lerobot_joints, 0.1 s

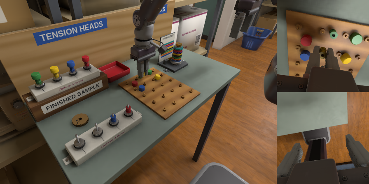R joints -6 6 20 127 0 27 6, 332 -160 211, 0 0 -100, 0 -100 0, 94. L joints 1 52 23 68 0 37 -2, 540 193 61, 0 0 -100, -1 -100 0, 16. Torso joints 832. Base. Camera 87 637 454, 58 -53 -62, -67 -74 1
{"right_j1.pos": -6.2, "right_j2.pos": 5.8, "right_j3.pos": 20.1, "right_j4.pos": 126.9, "right_j5.pos": 0.0, "right_j6.pos": 27.1, "right_j7.pos": 6.2, "right_grip.pos": 100, "left_j1.pos": 0.6, "left_j2.pos": 52.2, "left_j3.pos": 22.5, "left_j4.pos": 68.2, "left_j5.pos": 0.3, "left_j6.pos": 37.2, "left_j7.pos": -1.6, "left_grip.pos": 17, "t1.pos": 831.7, "forward.pos": 0.0, "left.pos": 0.0, "turn_left.pos": 0.0}

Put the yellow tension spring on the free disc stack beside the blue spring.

{"right_j1.pos": -6.2, "right_j2.pos": 5.8, "right_j3.pos": 20.1, "right_j4.pos": 126.9, "right_j5.pos": -0.1, "right_j6.pos": 27.2, "right_j7.pos": 6.3, "right_grip.pos": 100, "left_j1.pos": 5.3, "left_j2.pos": 46.7, "left_j3.pos": 23.9, "left_j4.pos": 72.8, "left_j5.pos": 0.2, "left_j6.pos": 36.9, "left_j7.pos": -6.2, "left_grip.pos": 11, "t1.pos": 831.7, "forward.pos": -0.2, "left.pos": -0.1, "turn_left.pos": 0.0}
